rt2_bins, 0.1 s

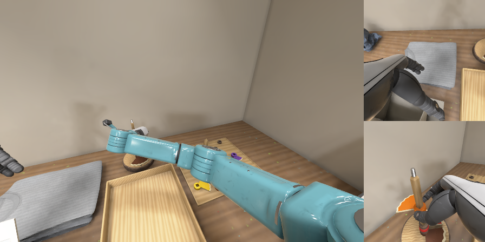R 739 -184 154, 73 8 -68, 14 -99 3, 14, tips 15 27 124, 16 66 126, 7 45 63. L 586 131 284, -31 -40 -86, -79 -40 47, 96, tips 15 12 123, 21 -106 124, 4 -106 125. Base. Head -36 28. Camera 175 -53 531, 72 -51 -47, -58 -81 0

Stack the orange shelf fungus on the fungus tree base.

0 128 128 116 128 128 128 255 128 128 128 128 128 128 128 128 128 128 128 128 128 128 128 0 128 128 128 128 128 128 128 128 128 128 128 128 128 128
